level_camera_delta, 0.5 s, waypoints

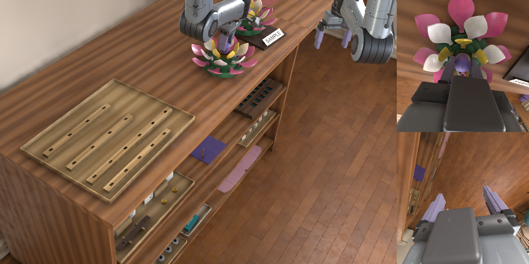R 536 895 1447, 0 100 0, 99 0 14, 94. L 162 970 1524, -10 99 6, 53 0 85, 36. Base. Camera 1071, 4 69 73, 100 -6 0

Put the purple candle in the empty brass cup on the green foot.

R500500500 L502508499500500499491 B500500500
